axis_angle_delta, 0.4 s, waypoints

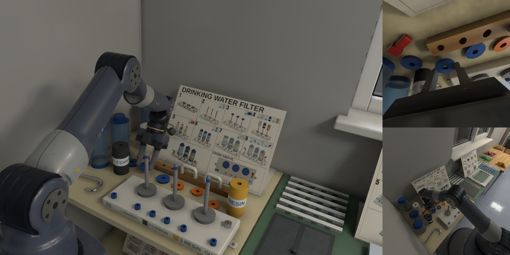R 553 101 39, -47 0 -88, 0 -100 0, 44. Base. Camera -217 -490 686, 79 42 -45, 50 -87 6

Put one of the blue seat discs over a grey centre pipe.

position: -1.5 -1.3 13.0; rotation: 0.17 0.98 -0.03 0.1; gripper: 3.4
base: 0.0 0.0 0.0
